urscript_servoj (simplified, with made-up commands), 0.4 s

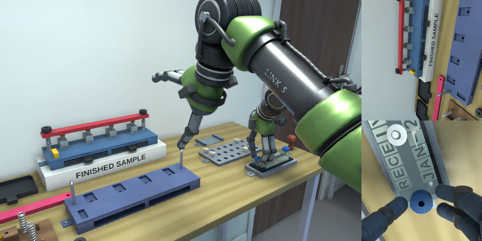R joints -12 9 78 -21 -52 -147, 571 -147 57, -1 0 -100, -97 24 1, 30, tips 0 -24 146, 12 23 146, -12 23 147. L joints 0 -9 130 0 -105 0, 519 221 290, 83 0 -55, -55 0 -83, 126, tips 0 75 145, 12 -74 147, -12 -74 147. Torso joints 842. Base. Camera 42 534 471, 77 -54 -34, -57 -82 2
right: servoj([-0.2110, 0.1514, 1.3612, -0.3597, -0.9102, -2.5610])
right: rq_move(195)
right: set_thumb([0.000, -0.024, 0.146])
right: set_index([0.012, 0.023, 0.146])
right: set_middle([-0.012, 0.023, 0.147])
left: servoj([-0.0022, -0.1610, 2.2757, -0.0030, -1.8240, -0.0002])
left: rq_move(0)
left: set_thumb([0.000, 0.075, 0.145])
left: set_index([0.012, -0.074, 0.147])
left: set_middle([-0.012, -0.074, 0.147])
set_torso([0.842])
set_base([0.000, 0.000, 0.0000])

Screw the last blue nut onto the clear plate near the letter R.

right: servoj([-0.1729, 0.1337, 1.3824, -0.1477, -0.8294, -2.9127])
right: set_thumb([0.000, -0.024, 0.145])
set_base([0.000, 0.000, -0.0001])
